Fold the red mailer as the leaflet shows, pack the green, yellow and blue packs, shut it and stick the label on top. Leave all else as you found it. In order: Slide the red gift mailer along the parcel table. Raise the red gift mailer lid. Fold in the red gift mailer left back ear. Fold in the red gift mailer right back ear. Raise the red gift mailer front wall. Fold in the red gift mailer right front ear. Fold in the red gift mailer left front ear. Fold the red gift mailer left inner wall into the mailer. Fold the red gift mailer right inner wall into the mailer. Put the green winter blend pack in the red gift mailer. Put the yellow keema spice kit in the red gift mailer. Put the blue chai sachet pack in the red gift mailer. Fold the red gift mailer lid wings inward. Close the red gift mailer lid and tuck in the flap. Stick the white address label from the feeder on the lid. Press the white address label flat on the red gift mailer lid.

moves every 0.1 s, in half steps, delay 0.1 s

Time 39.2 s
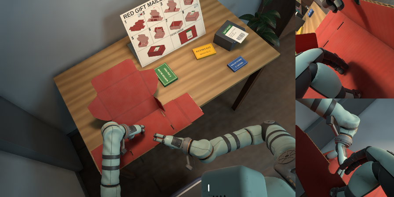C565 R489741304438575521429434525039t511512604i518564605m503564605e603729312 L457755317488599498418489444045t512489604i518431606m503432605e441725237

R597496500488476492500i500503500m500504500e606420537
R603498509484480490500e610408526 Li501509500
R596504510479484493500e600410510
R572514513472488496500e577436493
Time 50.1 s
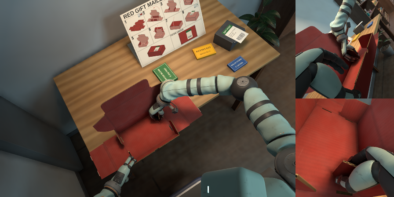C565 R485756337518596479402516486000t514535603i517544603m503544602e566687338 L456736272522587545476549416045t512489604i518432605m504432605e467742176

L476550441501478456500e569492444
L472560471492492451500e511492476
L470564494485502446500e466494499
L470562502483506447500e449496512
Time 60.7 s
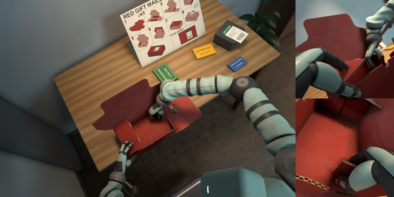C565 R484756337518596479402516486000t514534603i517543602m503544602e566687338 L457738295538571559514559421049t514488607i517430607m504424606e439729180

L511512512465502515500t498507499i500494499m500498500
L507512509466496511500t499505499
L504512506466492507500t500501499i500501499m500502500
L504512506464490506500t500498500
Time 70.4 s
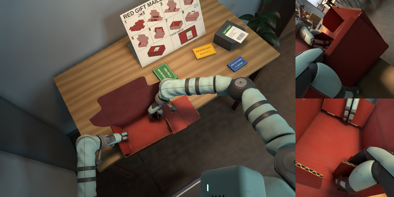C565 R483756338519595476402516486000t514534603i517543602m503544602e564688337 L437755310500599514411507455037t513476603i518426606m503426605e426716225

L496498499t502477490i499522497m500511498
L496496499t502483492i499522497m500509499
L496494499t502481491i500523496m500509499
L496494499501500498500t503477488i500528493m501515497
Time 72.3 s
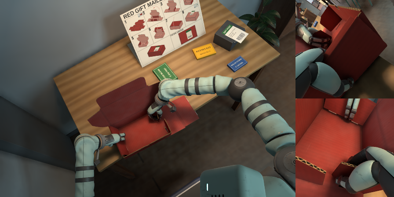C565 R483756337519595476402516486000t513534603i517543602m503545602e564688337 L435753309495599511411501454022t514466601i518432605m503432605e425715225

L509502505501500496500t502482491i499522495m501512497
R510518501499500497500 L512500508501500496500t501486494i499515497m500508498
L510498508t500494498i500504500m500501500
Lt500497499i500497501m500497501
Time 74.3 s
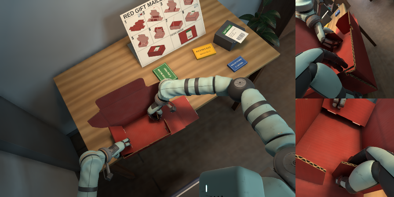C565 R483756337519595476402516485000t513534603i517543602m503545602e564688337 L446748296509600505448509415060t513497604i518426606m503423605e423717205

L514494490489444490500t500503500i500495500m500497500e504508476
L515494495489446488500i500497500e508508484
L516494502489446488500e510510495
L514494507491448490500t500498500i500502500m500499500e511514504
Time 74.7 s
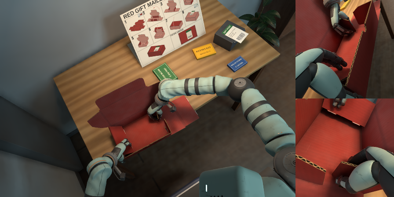C565 R483756337519595476402516485000t513534603i517543602m503545602e564688337 L449747295515599502487504401064t513499604i518422606m504420605e425719201

L511496510493462495500t500492500i500504500m500502500e509514512
L511496512496474499500t500491500i500505500m500503500e505508515
L509496512497480501500t500490500i500505500m500505500e505506517
L507494511496486501500t500490500i500507500m500506500e505504517
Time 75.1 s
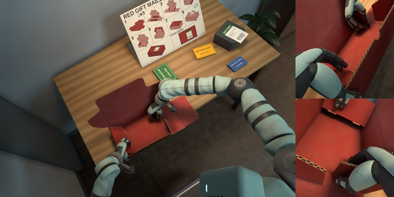C565 R483756337519595476402516485000t513534603i517543602m503545602e564688337 L451746297516599503506502400053t513491604i518428606m504423605e426721204

L504496508496492499500t501490499i500507499m500506499e501502515
L502498505496494499500t501489498i500508499m500507499
L502498505495496496500t501488498i500507499m499508499
L502496505495496496500t501487498i500508500m499508500
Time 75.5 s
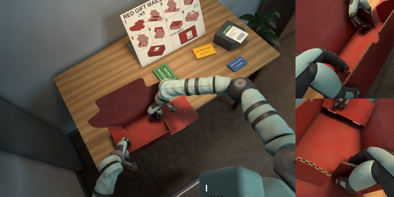C565 R483756337519595476402516486000t513534603i517543602m503545602e564688337 L451746298518598500511498401038t513484604i518437605m504430604e426721206

L502498505496496499500t501486498i500507500m499507500
L504498506496496499500t501485497i500507499m500507499
Lt501483496i500507498m500508499
L502498505t501488497i500503499
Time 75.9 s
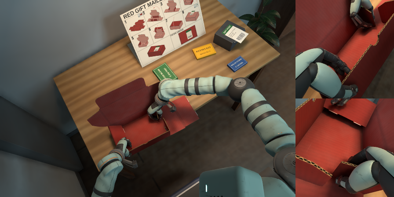C565 R483756337519595476402516486000t513534603i517543602m503545602e564688337 L452746298519598498514496401023t512477603i518446604m504438604e426721207

Lt501493499i500499500m500503500
Lt501497500i500496501m500500501
L501498503t501498500i500496501m500499501
R509520499 L497502503503494510500t501500500i500496501m500498501
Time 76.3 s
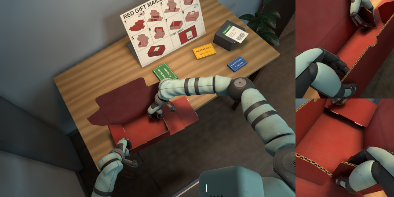C565 R483756338519595476402516486000t513534603i517543602m503545602e564688337 L451746298519598498514496401022t512477604i518444604m504440604e426721208

R509522499 L491506501506486519500t501503500i500496501
L487508500507488524500t500507501i500494501m499496501
L486510497507494524500t499507501i500495501
L487510495507498524500
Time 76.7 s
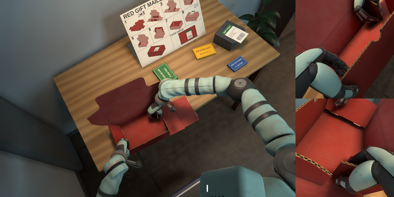C565 R483756337519595476402516486000t513534603i517543602m503545602e564689337 L449747298503600505521504402033t513484605i518438605m504437605e428723206

L487510495505500521500i500498500m499497500
L487510495507504515500
L487508495509506510500
L491504497507504505500
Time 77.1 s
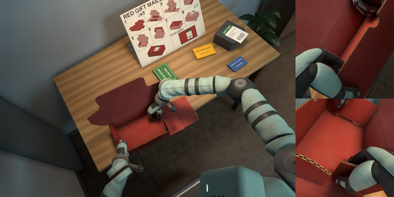C565 R483756337519595476402516486000t513534603i517543602m503545602e564689337 L446749297492599511518512402037t513486605i518436605m504436605e429724202

hold
hold
L491502495501524498500t500501500i500498500m499497501
L484502490501548498500t500502500m499496501
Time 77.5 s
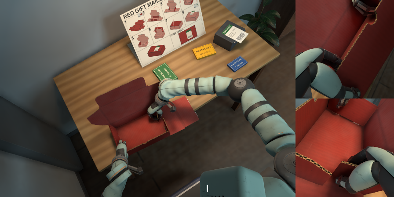C565 R483756337519595476402516486000t513534603i517543602m503545602e564689337 L445750296492599513510514401038t513486605i518436605m504435605e427722199

L480502491499556496500i500498500
L480502497499558496500t500500499i499500500m499499500
L480500503499556496500i500501500m499501500e469446508
L480500508499556497500t500497500i500503500m499500500e479464522
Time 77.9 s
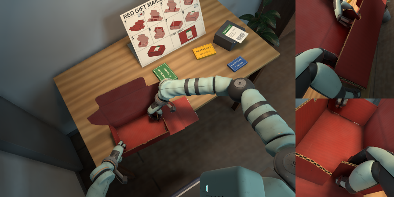C565 R483756337519595476402516486000t513534603i517543602m503545602e564688337 L441750296501599514463514408041t513487604i518435605m504431606e418709197

L481500510498556499500t500492499i500504499m500503499e486478533
L485498514500554500500t501483497i500510498m500507498
L488496515501552503500t502474492i500516496m500511497
L493496514501550503500t502476491i499516496m500511498
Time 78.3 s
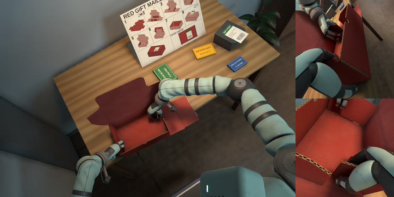C565 R483756337519595476402516486000t513534603i517543602m503545602e564688337 L438751298505599513432513427020t514470601i518441604m504435604e416706205

L493496514501548503500t502483492i499515495m500509498
L493496514501546503500t502488494i499516494m500507498
L496496511502532501500t501489495
R511522500 L500496511500514500500t501483492i499522492m500510498
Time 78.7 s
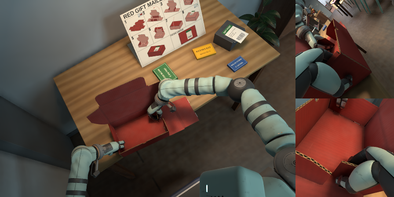C565 R483756337519595476402516486000t513534603i517543602m503545602e564688337 L437751300508599512413513453005t515462599i517445603m504443603e417706214

L503496510501506498500
L506496508501504498500t501481490i501522492m500508499
L507498511499502497500t503478488m500507499
L507500511499502497500t503477487
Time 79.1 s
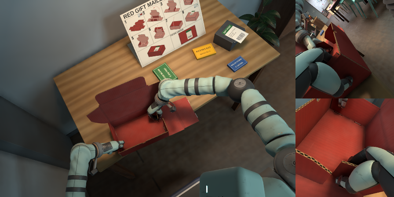C565 R483756338519595476402516486000t513534603i517543602m503544602e564688337 L437751300509599512411513455004t514464600i514449604m504447604e417706216

L509500512499502496500m500505498
L510500514499504496500
L510500514
L512500515501502498500
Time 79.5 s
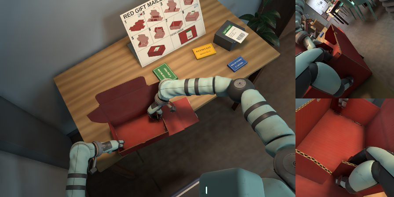C565 R483756338519595476402516486000t513534603i517543602m503544602e564688337 L437751301511599511411514458003t515465601i514450604m504448603e418706218

Lt503477487m500507497
hold
hold
hold
R502508501495500496500t503525487i499489495m501495499 L509510512501502498500t501481491i502514494m500503498
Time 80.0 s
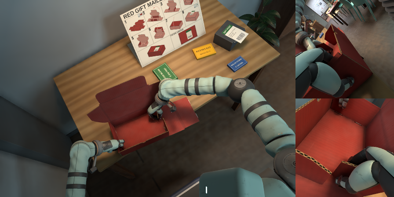C565 R483756338519595476402516486000t513534603i517542602m503544602e564688337 L438751302511599511410514458003t515466601i514450604m503449603e418706219

R499498504491500497500t502519491i499493497m501497500 L506518513501506496500t500487495i503509496m500501499
R497496501t502515494i499495498m501498500 L504524512501506498500t500491497i502507497m500499500
Rt501512496i500497499m500498500 L504526508498506499500t499494499i501505499m500499501
Rt501510497i501498499m500499500 L503522503t499496499i500503499m500498501
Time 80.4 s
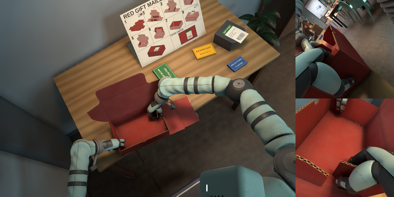C565 R483756339520594472402517486000t513533603i517544603m504545603e563689337 L438754304512599511409515462005t515467601i517450603m503448603e419708222

Rt501508497 L504518501t499497499i500503499
Rt502507497i500498499m500499500 L504524499t499498500i500502500m500498501
Rt502506498 L504528501500500500500t499498500
Rt503505499i500499500 L502528501i500503500m500500501
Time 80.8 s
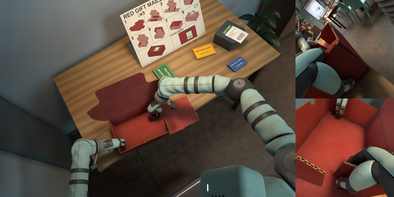C565 R483755339520594472402517486000t512533603i518545603m503546604e563689337 L438755304513599511409516463008t514469603i517450604m503446604e420708222

Lt500496499m500501500
Ri500498500
Rm500498499 Lm500501500
Rt502509497i499495498m500496499 L503524499t500492498i500505499m500502500
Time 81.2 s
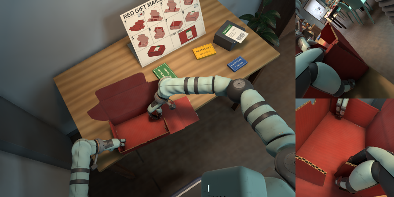C565 R483755338520594472402517486000t513533604i518545604m503546604e562689337 L438755304513599511409516463008t514469603i517450604m503446604e420708223

Rt504520491i499488495m501493497 L504514501t502481492i500512495m500506498
Rt506531482i499482490m501489495 L507504505500498500500t504471484i499519491m501510496
R503502497500496500500t506532480i499481489m501489494 L516502497500494500500t504470483i499520490
R508500496500490500500m500489494 L523502489500490500500t504469482i498520490m500508497
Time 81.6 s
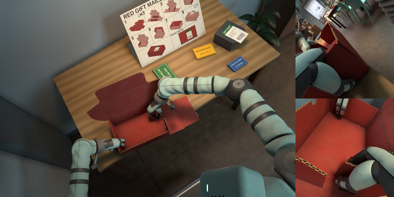C565 R482755338520594472403517485000t513534603i517544603m504544604e563689337 L438755304513599511409516461004t514468603i518452604m504451603e420708221

R511500493500488500500 L529502483500488500500
R512500491500488500500m498489494 L530502481500488500500m500508496
R511500493500488500500 L528502480500490500500i499520489
R508500494499488497500 L527502482500490500500
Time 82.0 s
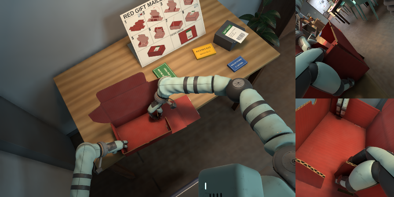C565 R484755338522594474404516476000t513534603i517544603m502543603e563689337 L443755300511599511413515453003t513467603i518452604m503451604e419709214

R508502494499488497500m502491495 L527502482500490500500
R508502494502490501500t504525487i499486492m503493496 L526502481500490500500t503476488i499516493m501506497
R506502496513502507500t501509497i500495498m501498499 L519498490499494502500t501491497i500506498m500502499
R501502496524512511500t500499500i500501500m499500500 L510492495499498504500t500501500i501500500m500499500
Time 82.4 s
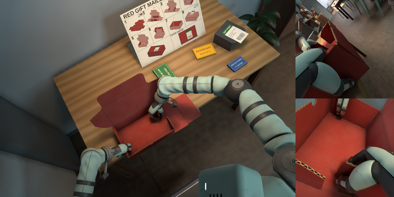C565 R485755338523594477406516471000t513534603i518544603m503544603e564689337 L447755297510599512416515448004t513468603i515452604m503450604e418709209

R499500497529516514500t500499500i500501500m498501500 L506488500496500505500i502499500
R496500499526516516500t500499499i500502500m499502499 L504486501496500505500t500501500i501499500m500498500
R499500497516510510500t500499499i500503500m499502499e511484506 L504490501499500504500t500502500i500498500m500498500
R501498498505504504500t500497500i500504501m499504500 L503488499t500502500m500498500
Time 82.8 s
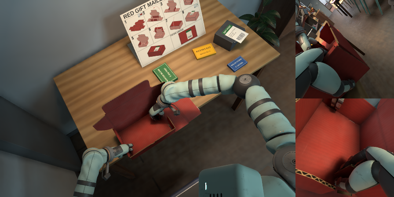C565 R484756338512599493402511485002t513531604i518546603m501546603e570685339 L448753297507599510416511447009t513470603i517449605m503448604e417708210

Rt500497500i500503500 L506462496502498507500t500511500i500491500m500492500
R503496499502498501500t500496500i500503500m500505500 L510432497502496511500t500506501i500496500m500496501
R508488496508492507500t500493500i500507501m501508501 L514414503501494515500t500509501i500492500m500492501
R510478497515488512500t500496501i500505502m502505502 L517410517498494516500t500504501i500497501m500497501
